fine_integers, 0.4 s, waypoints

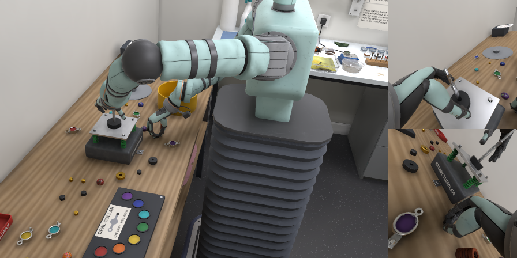R 373 -13 13, 0 0 -100, 93 37 0, 8, tips 12 27 104, 21 48 106, 5 47 105. L 497 97 153, -16 -41 -90, -94 35 1, 70, tips 13 2 105, 20 -81 106, 6 -81 106. Base. Camera 99 1081 822, 10 -82 -57, -98 -17 7
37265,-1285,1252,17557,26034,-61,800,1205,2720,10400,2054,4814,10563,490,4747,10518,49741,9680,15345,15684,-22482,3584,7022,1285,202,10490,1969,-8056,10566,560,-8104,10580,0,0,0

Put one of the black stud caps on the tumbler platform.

38541,-932,8350,17020,26407,-49,0,1356,3710,10112,1906,4182,10352,475,4469,10326,49735,14380,15399,17486,-25161,825,7015,1293,191,10493,1974,-8049,10566,556,-8112,10580,-16,2,1
